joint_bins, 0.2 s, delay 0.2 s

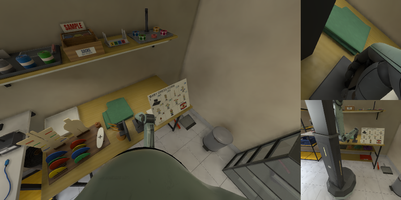R joints 10 1 106 21 -76 -34, 555 5 838, -1 0 -100, 91 42 -1, 28, tips 19 33 147, 29 74 146, 8 85 147, -13 51 67. Torso joints 702. Base. Head -10 49. Camera 108 -14 1678, 64 -11 -76, -17 -99 0

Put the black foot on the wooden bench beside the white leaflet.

128 128 128 128 128 128 61 128 117 131 128 128 128 128 137 131 128 128 128 128 128 128 128 128 128
